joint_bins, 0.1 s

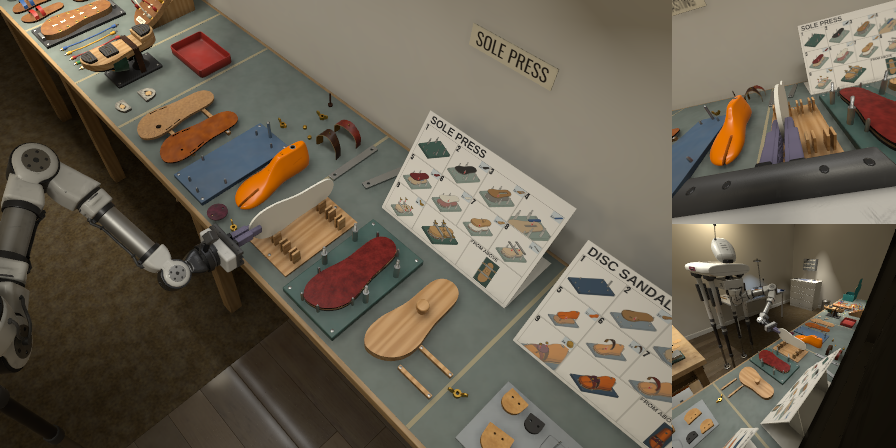R joints -53 105 123 131 12 -74 55, 801 -15 957, 99 -1 -13, -1 -100 1, 5. Torso joints 639. Base. Camera 415 -735 2043, 40 44 -80, 73 -68 -1

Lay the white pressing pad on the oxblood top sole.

122 132 116 132 118 134 123 0 128 128 128 128
